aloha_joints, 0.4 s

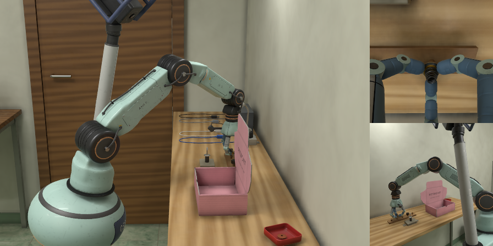R joints -44 40 73 -9 59 -18, 422 421 31, 1 1 -100, 40 91 1, 20, tips 0 -19 132, 15 8 132, -16 9 132. Torso joints 162. Base. Camera 394 -1421 681, -9 96 -27, 100 9 0
[-0.768, 0.702, 1.268, -0.158, 1.026, -0.316, 0.14, 0.000, -0.019, 0.132, 0.015, 0.008, 0.132, -0.016, 0.009, 0.132, 0.162, 0.000, 0.000, 0.000]

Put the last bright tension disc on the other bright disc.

[-0.778, 0.640, 1.286, -0.156, 1.072, -0.313, 0.04, 0.000, -0.017, 0.131, 0.013, 0.007, 0.131, -0.014, 0.008, 0.131, 0.162, 0.000, 0.000, 0.000]
